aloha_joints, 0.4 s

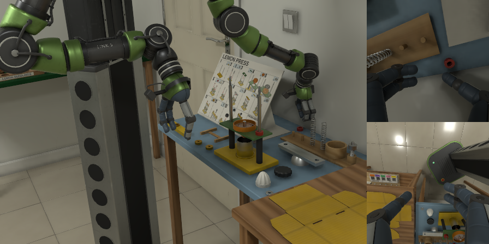R joints -50 -42 133 -39 -81 -102, 220 -160 281, 0 0 -100, -91 42 0, 60, tips 0 -39 145, 12 37 146, -12 38 147. L joints 39 15 48 -41 -63 -74, 390 539 68, 10 -2 -99, -57 82 -7, 41, tips 0 33 133, 12 -25 130, -12 -25 130. Torso joints 837. Base. Camera 764 -1101 732, -45 81 -37, 88 47 -7
[0.681, 0.261, 0.833, -0.709, -1.092, -1.284, 0.32, 0.000, 0.033, 0.133, 0.012, -0.025, 0.130, -0.012, -0.025, 0.130, -0.880, -0.742, 2.326, -0.682, -1.419, -1.774, 0.47, 0.000, -0.039, 0.145, 0.012, 0.037, 0.146, -0.012, 0.038, 0.147, 0.837, 0.000, 0.000, 0.000]

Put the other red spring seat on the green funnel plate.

[0.731, 0.271, 0.887, -0.740, -1.263, -1.107, 0.29, 0.000, 0.028, 0.129, 0.012, -0.026, 0.130, -0.012, -0.026, 0.131, -0.880, -0.741, 2.326, -0.682, -1.419, -1.774, 0.48, 0.000, -0.040, 0.146, 0.012, 0.037, 0.146, -0.012, 0.038, 0.147, 0.837, 0.000, 0.000, 0.000]
